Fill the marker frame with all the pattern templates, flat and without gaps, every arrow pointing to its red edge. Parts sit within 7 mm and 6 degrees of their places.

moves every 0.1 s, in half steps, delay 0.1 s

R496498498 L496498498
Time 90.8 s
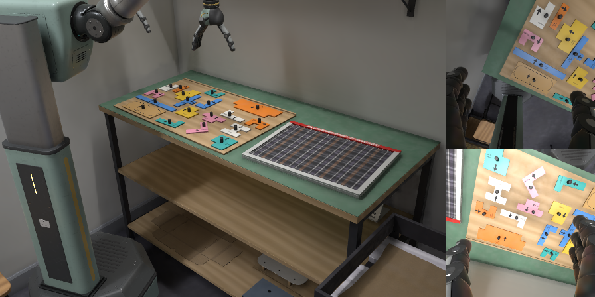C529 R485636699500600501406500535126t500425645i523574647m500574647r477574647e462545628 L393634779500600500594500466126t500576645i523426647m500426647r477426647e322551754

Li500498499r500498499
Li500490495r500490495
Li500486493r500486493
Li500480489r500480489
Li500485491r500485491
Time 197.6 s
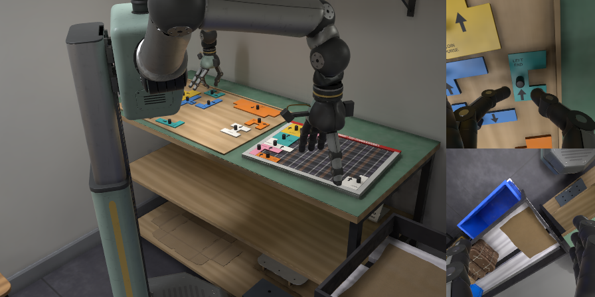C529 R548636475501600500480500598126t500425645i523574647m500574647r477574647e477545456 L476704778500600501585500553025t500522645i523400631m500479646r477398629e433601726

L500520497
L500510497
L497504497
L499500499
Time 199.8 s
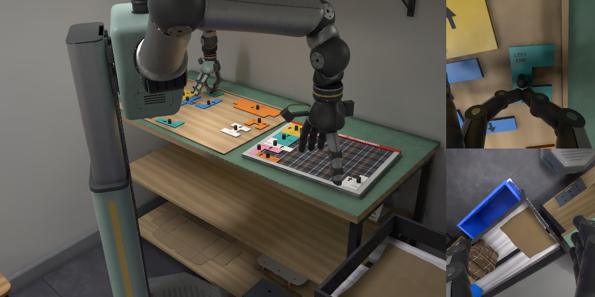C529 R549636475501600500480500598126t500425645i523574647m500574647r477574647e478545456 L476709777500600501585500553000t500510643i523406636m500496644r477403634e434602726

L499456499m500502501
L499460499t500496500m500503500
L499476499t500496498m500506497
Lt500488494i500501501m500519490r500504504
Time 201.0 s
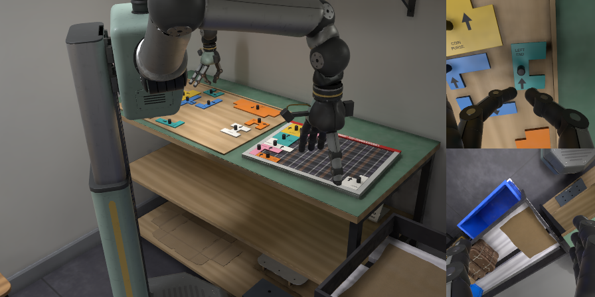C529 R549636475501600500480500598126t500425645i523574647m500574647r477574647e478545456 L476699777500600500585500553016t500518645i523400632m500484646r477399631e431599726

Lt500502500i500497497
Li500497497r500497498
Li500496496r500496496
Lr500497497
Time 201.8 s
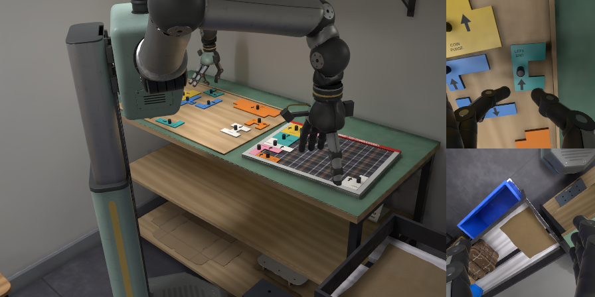C529 R549636475501600500480500598126t500425645i523574647m500574647r477574647e478545456 L475700778500600500586500552026t500523645i523400632m500479646r477397629e432600726

L496508504
Li500497497
hold
hold
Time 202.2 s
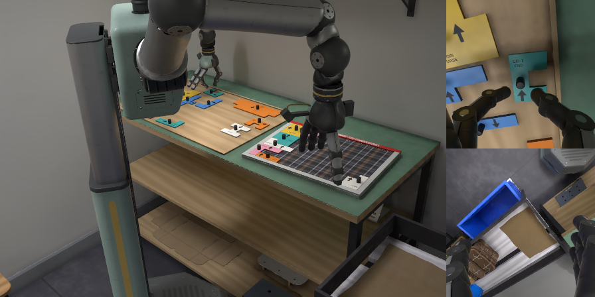C529 R549636475501600500480500598126t500425645i523574647m500574647r477574647e478545456 L474704780500600500587500550025t500522645i523398630m500480646r477398629e434601726

hold
L499508499
L497516497
L497522497
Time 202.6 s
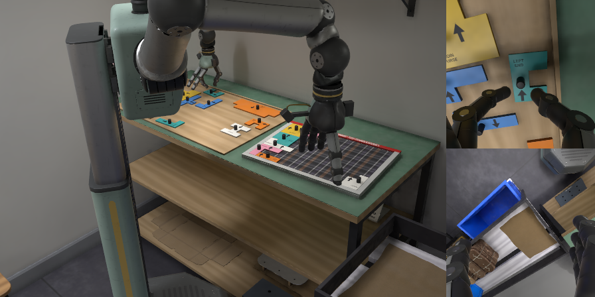C529 R549636475501600500480500598126t500425645i523574647m500574647r477574647e478545456 L474705780500600500587500550025t500522645i523397629m500480646r477398629e434601726

L499524499
L499520499
L497512497
hold
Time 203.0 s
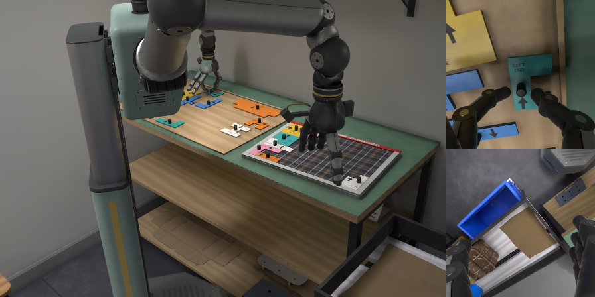C529 R549636475501600500480500598126t500425645i523574647m500574647r477574647e478545456 L474710780500600500587500550025t500522645i523397629m500480646r477398629e436603726

hold
Lt500499500m500501500
Lt500495500m500505500
hold
Lt500495500m500505500
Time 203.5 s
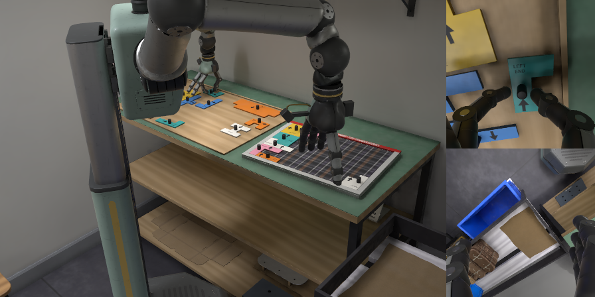C529 R549636475501600500480500598126t500425645i523574647m500574647r477574647e477545456 L474710780500600500587500550023t500521645i523397629m500481646r477398629e436603726

Lt500495500m500505500
L499498499t500495500m500505500
Lt500495500m500505500
Lt500499500m500502500
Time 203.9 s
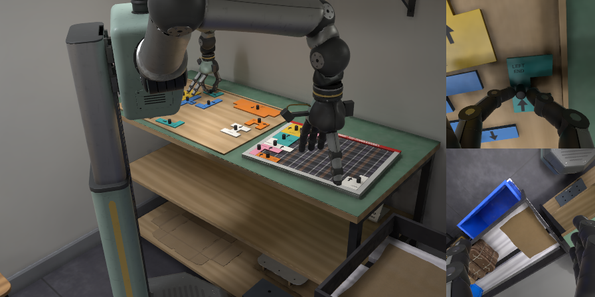C529 R549636475501600500480500598126t500425645i523574647m500574647r477574647e478545456 L474710780500600500587500550012t500516645i523397629m500486647r477398629e436603726

Lt500492497i500503503m500514494r500503502
Lt500484492i500506505m500526486r500506505
L499498499t500478488m500533480r500506505
L499490499i500506505m500531481r500506505
L499480499t500478489i500506505m500532481r500506505
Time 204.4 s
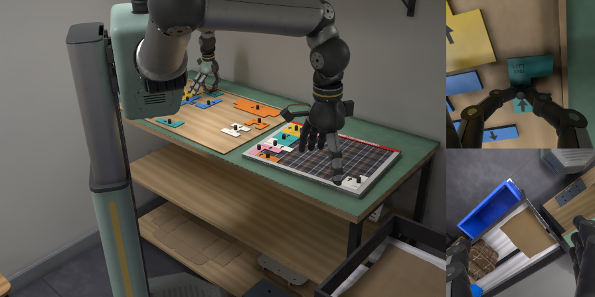C529 R549636475501600500480500598126t500425645i523574647m500574647r477574647e478545456 L474711780500600500587500550008t500514644i523402633m500489646r477402633e436603726

L499466499i500507505r500507505
L500456497t500479490i500507505r500507504
L499454499i500505504r500506504
L499462499i500506504r500507504
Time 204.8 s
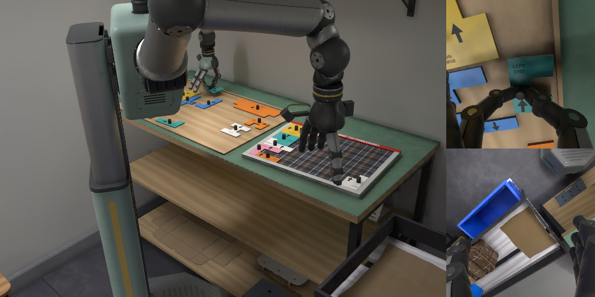C529 R549636475501600500480500598126t500425645i523574647m500574647r477574647e478545456 L474704780500600500587500550007t500513644i523409639m500488646r477410639e433601726

L499476499i500503502r500507504
Li500501500r500505503
Li500496498r500504502
hold
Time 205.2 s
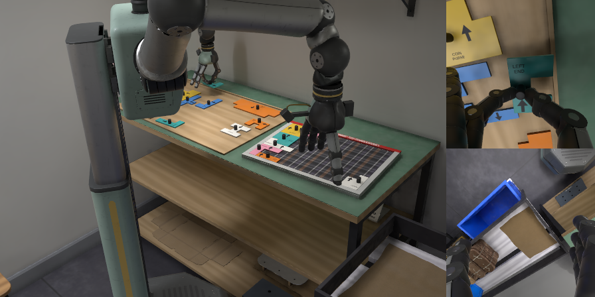C529 R549636475501600500480500598126t500425645i523574647m500574647r477574647e478545456 L474699780500600500587500550007t500513644i523416643m500488646r477417643e432600726

hold
hold
L509490486500504500500i500501500r500502500
L519484471500508500500
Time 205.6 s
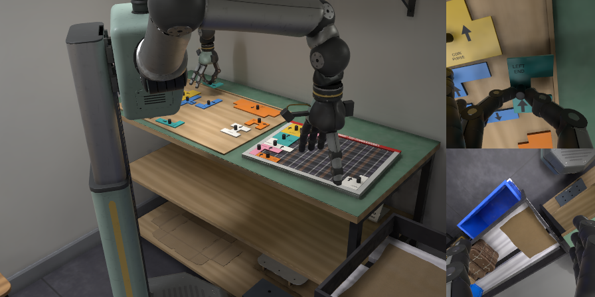C529 R549636475501600500480500598126t500425645i523574647m500574647r477574647e478545456 L474699780500600500587500550007t500513644i523412640m500488646r477420644e432600726

L534488448500514500500i500503501r500502501
L546494426500520500500i500505502
L562496405500528500500i500506503
L568496394500532500500i500506503
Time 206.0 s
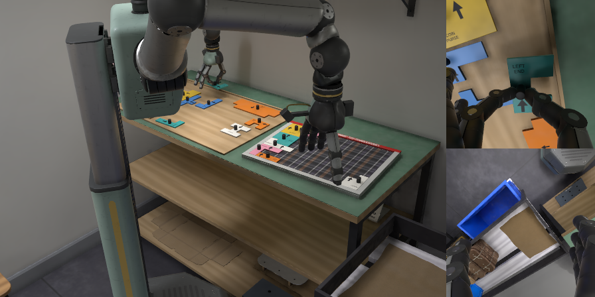C529 R549636475501600500480500598126t500425645i523574647m500574647r477574647e478545456 L481698770500600500591500541007t500513644i523415642m500488646r477422645e429599726

L572498390499532501500
L572498390499532501500
L572500390500532500500
L572498390500532500500e555500500
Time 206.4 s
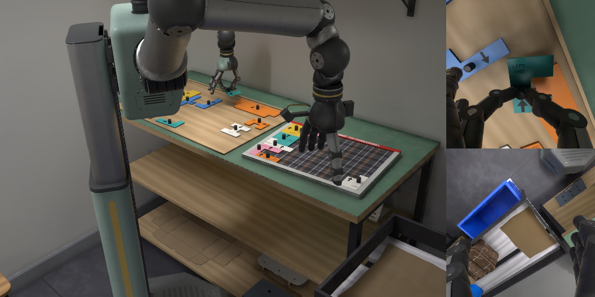C529 R549636475501600500480500598126t500425645i523574647m500574647r477574647e478545456 L497697747499600500599501517007t500513644i523421644m500488646r477422645e433599726

L570496391499532501500e568498496
L573496389500534500500e579500493
L570500391500532500500
L570498394500532500500
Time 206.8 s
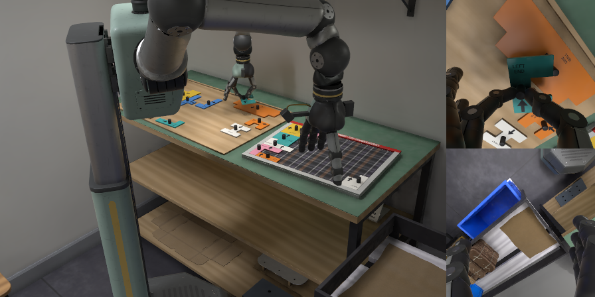C529 R549636475500600500480500598126t500425645i523574647m500574647r477574647e477545456 L513697723498600501600502492007t500513644i523421645m500488646r477422645e447599726

L569498393499532501500
L569498393499532501500
L570498391500532500500e601498459
L570498391499532499500e607486450
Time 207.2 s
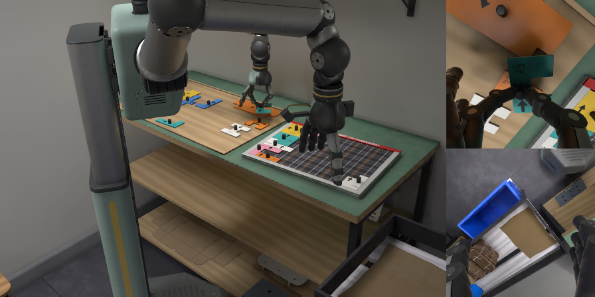C529 R549636474501600500480500598126t500425645i523574647m500574647r477574647e477545456 L530697700498600501595503468007t500513644i523421645m500488646r477422645e466601720

L570498394500532500500
L569498396500532500500e599492433
L566498398500530500500e592484426
L563496407501528499500e584484423
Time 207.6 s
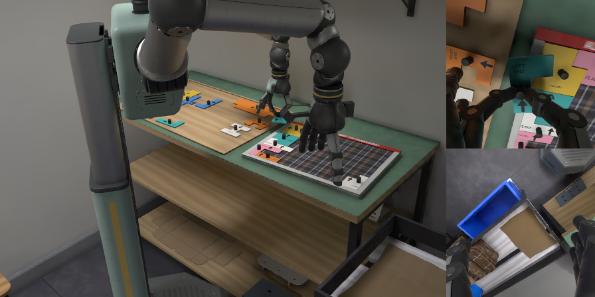C529 R549636474500600500480500598126t500425645i523574647m500574647r477574647e477545456 L546698676498600502584503446007t500513644i523421645m500488646r477422645e488598708

L553498419501526499500e568496429
L544498433499522499500
L535500447499516499500
L528502460500512500500
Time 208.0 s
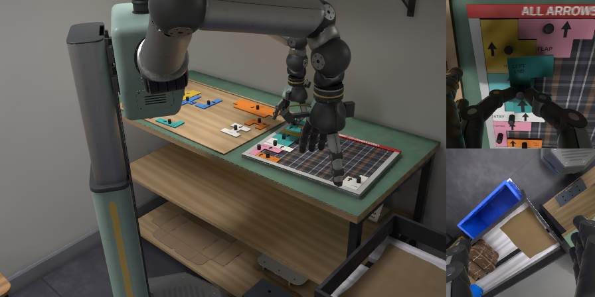C529 R549636474500600500480500598126t500425645i523574647m500574647r477574647e477545455 L558697657498600503572503431007t500513644i523421645m500488646r477422645e503597693

L518510475500508500500
L509520486500506497500
L502526493
L499528499
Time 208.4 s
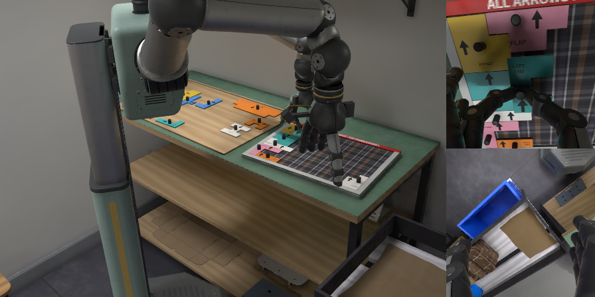C529 R549636474500600500480500598126t500425645i523574647m500574647r477574647e477545455 L563700651499600503567503426007t500513644i523421645m500488646r477422645e508598686

L499526501500500500500
L497522503
L496510501
L496502501
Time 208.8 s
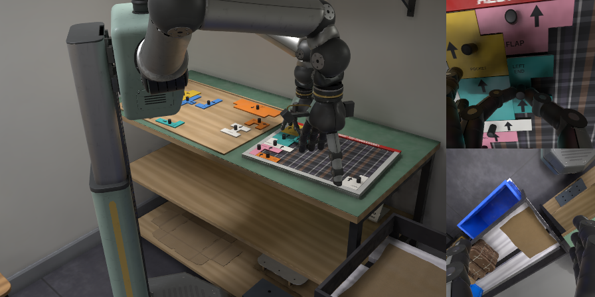C529 R549636474501600500480500598126t500425645i523574647m500574647r477574647e477545455 L564706650498600503566503425007t500513644i523421645m500488646r477422645e509602684

hold
hold
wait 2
L497498503
L496498504
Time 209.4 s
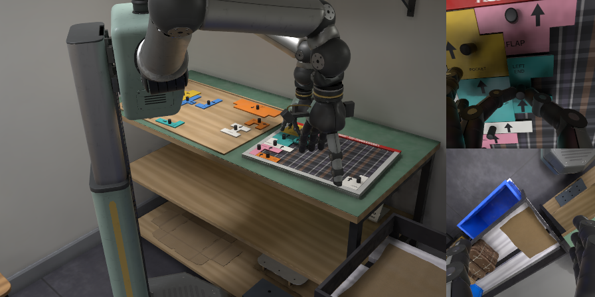C529 R549636474500600500480500598126t500425645i523574647m500574647r477574647e477545455 L563706650499600503566503425007t500513644i523421645m500488646r477422645e509602684

hold
hold
hold
L500502500499500501500
L501504499500500503500
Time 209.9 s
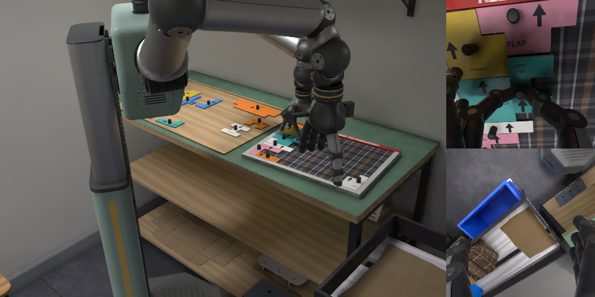C529 R549636474501600500480500598126t500425645i523574647m500574647r477574647e477545455 L563706651499600503566503425007t500513644i523421645m500488646r477422645e509602685

L500506500
L499508501
L496508501
L496506501
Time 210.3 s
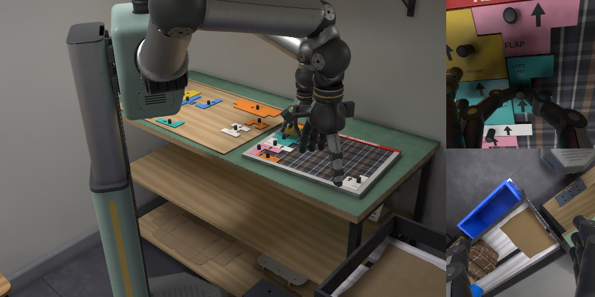C529 R549636474500600500480500598126t500425645i523574647m500574647r477574647e477545455 L564708650497600503566504425007t500513644i523421645m500488646r477422645e510603683

L497504503
L497502506
hold
L497502503
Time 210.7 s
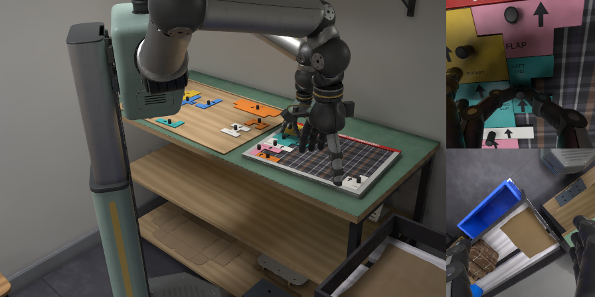C529 R549636474501600500480500598126t500425645i523574647m500574647r477574647e477545455 L563709651497600503566504425007t500513644i523421645m500488646r477422645e509604683

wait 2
Lt500484493i500501500m500526486
Lt500495498m500509496
Lt500501500i500499500m500500501
Li500499500m500499500
Lt500501500
Lm500500499
